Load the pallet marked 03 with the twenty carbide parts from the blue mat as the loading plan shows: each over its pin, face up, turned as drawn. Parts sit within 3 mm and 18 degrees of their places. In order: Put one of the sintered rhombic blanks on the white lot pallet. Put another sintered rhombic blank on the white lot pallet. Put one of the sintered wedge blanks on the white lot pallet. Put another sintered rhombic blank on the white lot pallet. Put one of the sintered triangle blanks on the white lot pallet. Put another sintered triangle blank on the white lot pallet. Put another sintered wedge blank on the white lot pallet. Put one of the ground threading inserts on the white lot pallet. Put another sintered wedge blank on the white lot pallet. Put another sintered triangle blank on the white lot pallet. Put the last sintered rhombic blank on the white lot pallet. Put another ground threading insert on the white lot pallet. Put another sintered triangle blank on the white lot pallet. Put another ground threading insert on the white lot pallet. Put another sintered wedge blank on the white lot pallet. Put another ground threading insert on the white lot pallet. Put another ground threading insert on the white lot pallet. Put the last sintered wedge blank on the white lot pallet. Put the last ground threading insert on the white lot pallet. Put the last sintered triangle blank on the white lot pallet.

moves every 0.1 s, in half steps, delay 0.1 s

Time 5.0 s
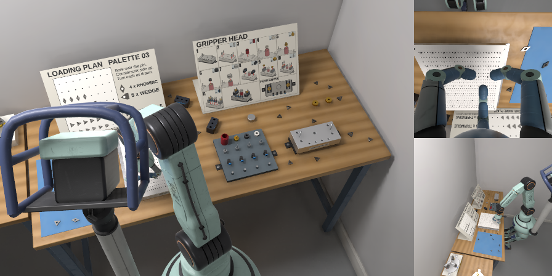C556 R443829427500600500403500525028t500478633i519511633m481511633e477699384

R492504496
R482510491500502500500
R471518485
R457526478500504500500
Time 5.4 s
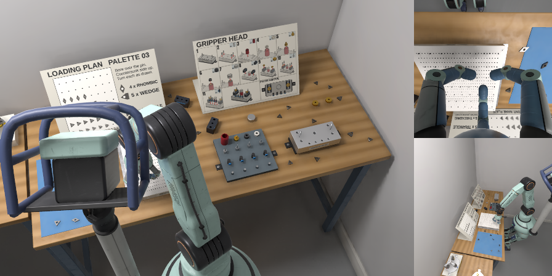C556 R441831426500600500403500525028t500478633i519511633m481511633e475700385

R434540465500506500500
R414552456500508502500
R408560452500508502500
R414560454500508502500
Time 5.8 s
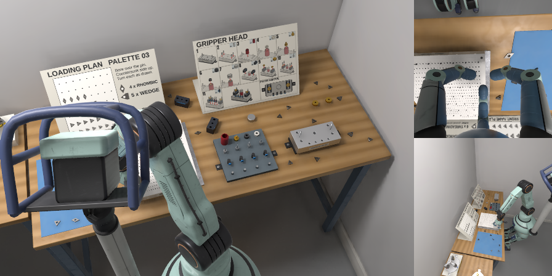C556 R428838419500600500404500529028t500478633i519511633m481511633e466704388

R438552465500506502500
R463540480498504502500
R484528491
R496518498500500502500
